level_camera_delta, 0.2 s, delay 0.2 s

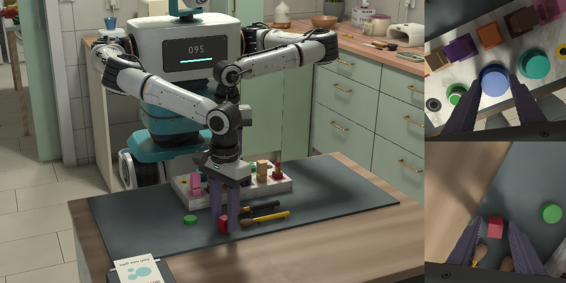R 22 662 1118, 0 100 0, -67 0 74, 43. L 34 630 1373, 0 100 0, -99 0 -11, 46. Base. Camera 698, 0 38 93, 100 1 0

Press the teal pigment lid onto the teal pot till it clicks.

L500497500500500500482 B500500500
